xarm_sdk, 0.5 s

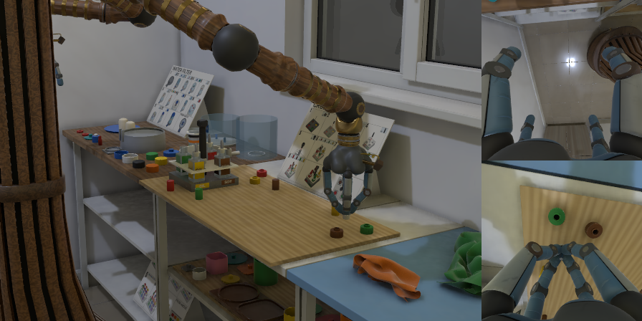R 646 -554 68, 0 0 -100, -80 59 0, 5, tips 0 -13 178, 12 0 178, 1 12 178, -13 0 179. L 111 653 311, 0 1 -100, 66 -75 -1, 195, tips 0 110 179, 110 0 179, 0 -110 179, -110 0 179. Base. Camera -548 -2062 698, 48 84 -25, 87 -49 0
right.set_servo_cartesian([646.3, -553.6, 68.4, -179.8, -0.1, -126.5])
right.set_gripper_position(22)
right.move_thumb(0.0, -12.9, 178.1)
right.move_index(12.0, -0.4, 178.2)
right.move_middle(0.6, 11.9, 178.1)
right.move_ring(-12.7, 0.2, 178.7)
left.set_servo_cartesian([111.0, 653.2, 310.5, -179.7, -0.1, 41.2])
left.set_gripper_position(850)
left.move_thumb(0.0, 109.7, 178.9)
left.move_index(109.7, 0.0, 178.9)
left.move_middle(0.0, -109.8, 178.8)
left.move_ring(-109.8, 0.0, 178.8)
base.move(0.0, 0.0, 0.0)

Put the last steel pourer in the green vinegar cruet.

right.set_servo_cartesian([614.6, -448.1, 116.6, -179.9, -0.2, -135.4])
right.set_gripper_position(0)
right.move_thumb(0.0, -4.7, 173.4)
right.move_index(-0.8, -0.1, 170.5)
right.move_middle(0.2, -0.8, 170.4)
right.move_ring(1.1, 0.0, 170.8)
left.set_servo_cartesian([110.6, 653.6, 310.2, -179.8, -0.1, 41.2])
